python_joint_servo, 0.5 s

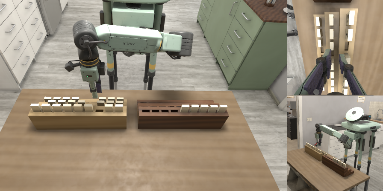R joints -40 117 67 106 57 103 15, 606 -148 175, 0 1 -100, 100 0 0, 18. Torso joints 571. Base. Camera 1135 -19 742, -67 8 -74, 4 100 7
arm.servo_j([-0.703, 2.042, 1.167, 1.848, 0.996, 1.792, 0.259])
arm.gripper.move(0.018)
torso.move(0.571)
base.move(0.000, 0.000, 0.000)

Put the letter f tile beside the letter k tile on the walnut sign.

arm.servo_j([-0.401, 1.995, 1.264, 1.779, 1.084, 1.756, 0.077])
